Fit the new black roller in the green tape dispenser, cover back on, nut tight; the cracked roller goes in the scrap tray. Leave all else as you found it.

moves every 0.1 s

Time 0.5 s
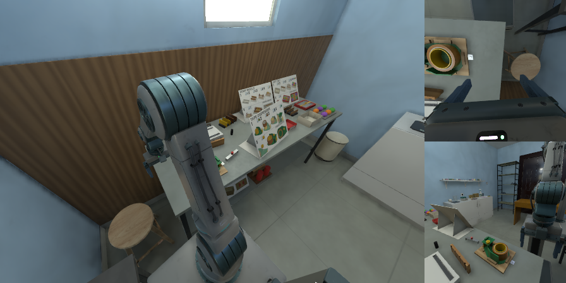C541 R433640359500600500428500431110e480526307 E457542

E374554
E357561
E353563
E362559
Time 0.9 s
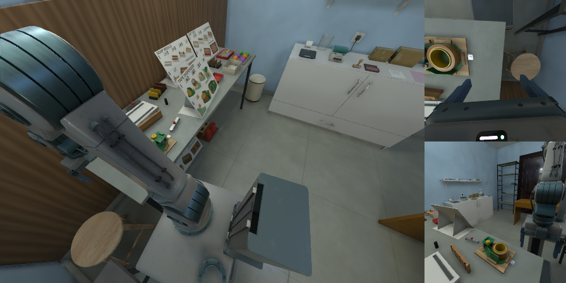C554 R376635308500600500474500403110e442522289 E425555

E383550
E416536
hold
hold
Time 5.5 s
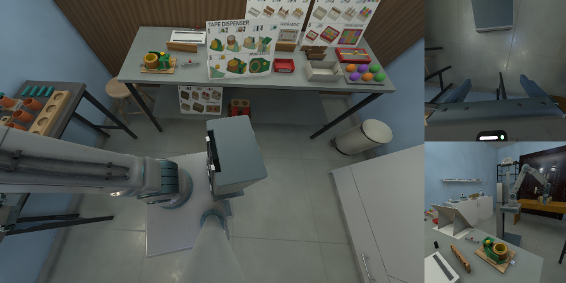C565 R356633251500600500518500402110e424519263 E400566

R500500501 B460497549
B464498544
B468498539
B472499532
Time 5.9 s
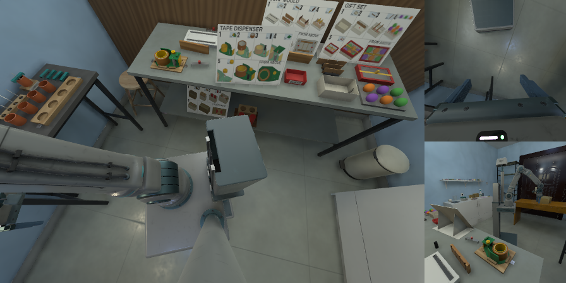C565 R356632251500600500518500402110e424519263 E400566

B476499527
B481499521
B485499518
R499500501 B489499512
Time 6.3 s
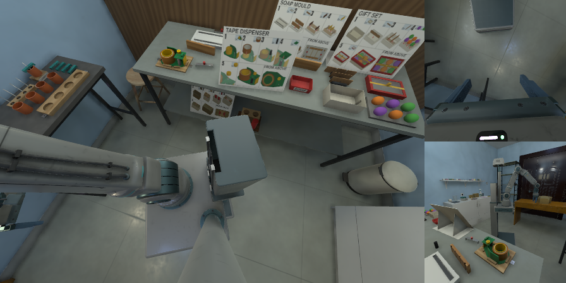C565 R356632251500600500518500402110e424519263 E400566

B493499507
B497499502
B495499495
B488500484
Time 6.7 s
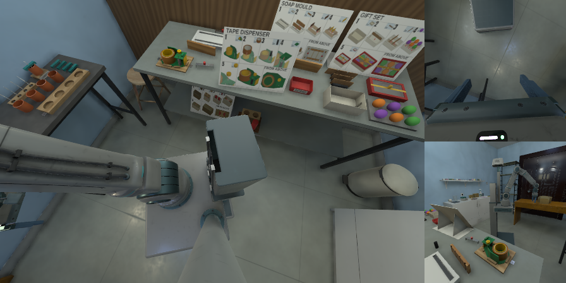C565 R356633252500600500518500402110e424519263 E400566

B478500469
R502499501 B470501452
R501500502 B463502437
B456503425
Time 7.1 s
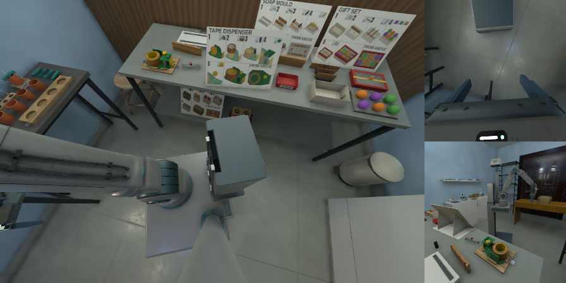C565 R356633252500600500518500402110e424519263 E400566

B450504418
B446505413
R500499500 B443506409
B442507409
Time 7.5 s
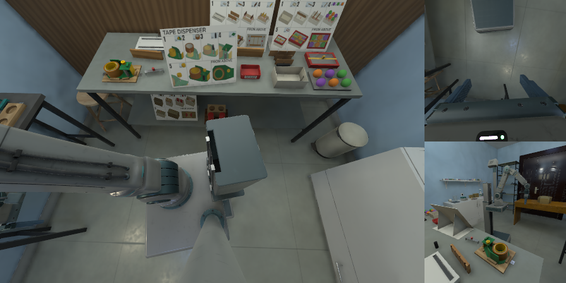C565 R356633252500600500518500402110e424519263 E400566

B442507412
B443507416
B445506423
B450505430
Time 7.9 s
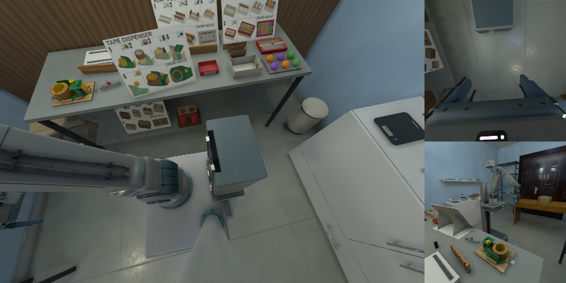C565 R355632252500600499518499402110e424519263 E400566

B456505441
R499501499 B463504450
B470503462
R500500499 B479503475
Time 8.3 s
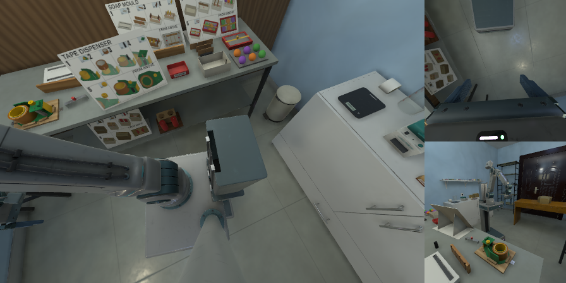C565 R355632252500600499518499402110e424519263 E400566

R500500498 B488502487
hold
hold
hold
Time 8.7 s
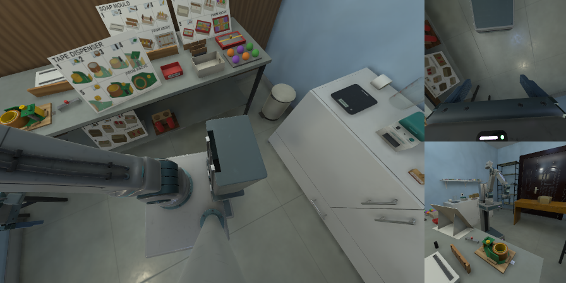C565 R356633252500600500518500402110e424519263 E400566

R500500500
hold
hold
hold
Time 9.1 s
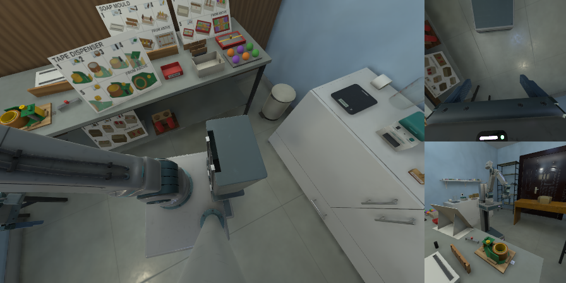C565 R356633251500600500518500402110e424519263 E400566

hold
hold
hold
B500500500 E504499
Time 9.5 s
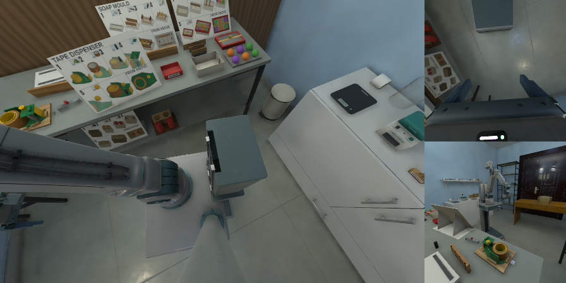C565 R356633251500600500518500402110e424519263 E400566

E521494
E549487
E584478
E615469
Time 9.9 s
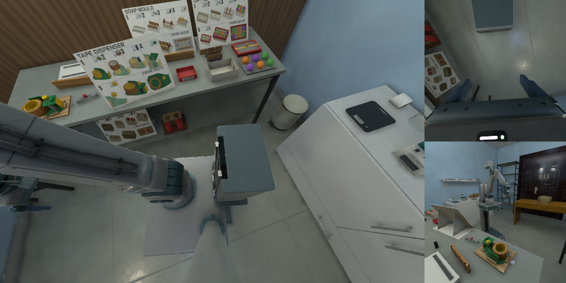C563 R360633273500600500503500400110e429520273 E409564

E640462
E655458
E659458
E651460
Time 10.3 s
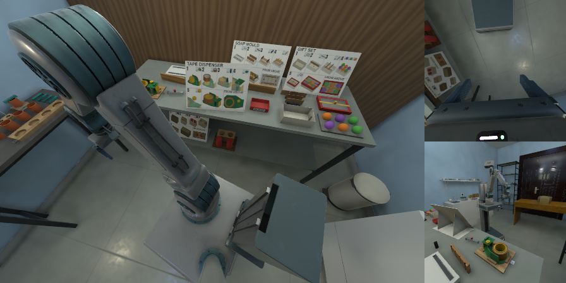C553 R405636343500600500445500416110e462522304 E444554

E632465
E604472
E569481
hold
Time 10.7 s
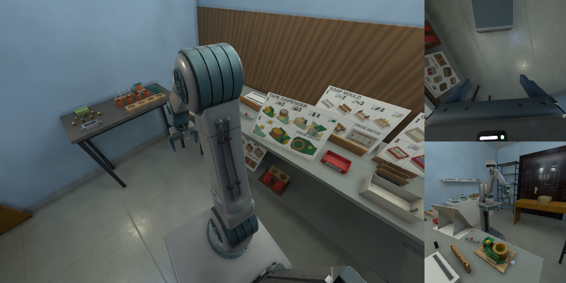C546 R468638373500600500412500452110e500524311 E472547

hold
hold
hold
hold
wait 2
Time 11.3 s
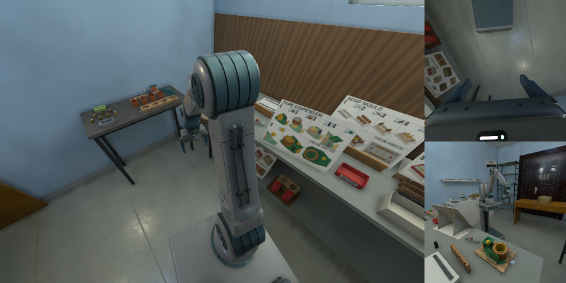C545 R476638374500600500410500457110e504525311 E475546

B502500497
B508500490
B517500478
B527499464
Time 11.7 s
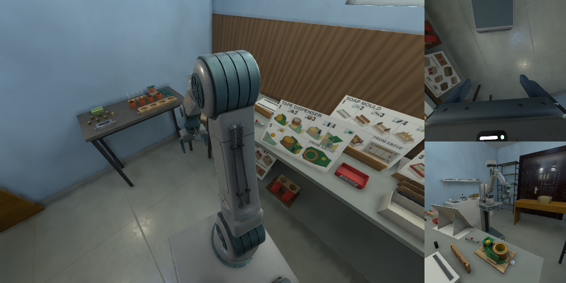C545 R476638374500600500410500457110e505525310 E475546

B535498450
R501500502 B543497440
B550496433
R501501501 B556495427
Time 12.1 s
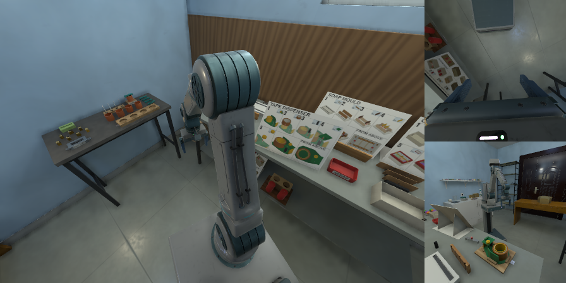C545 R476638374500600500410500457110e505525308 E475546

B561495421
R501500500 B565494418
B568493415
R501500501 B569493413
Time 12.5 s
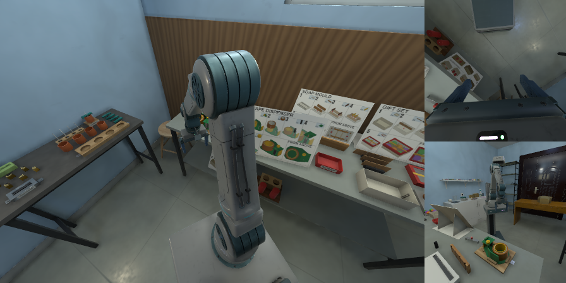C545 R476638374500600500410500457110e505525307 E475546

B569493415
B569493418
B567493421
R500500500 B564494426
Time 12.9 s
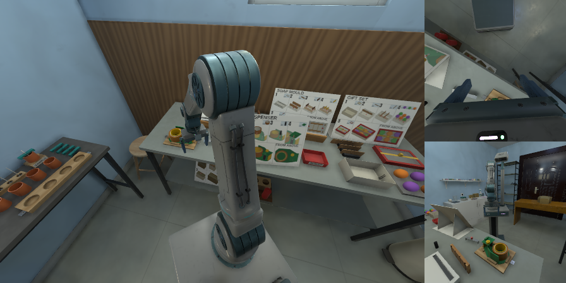C545 R477638374500600500410500457110e505525307 E475546

B559495432
B554495439
B548496445
B540497454
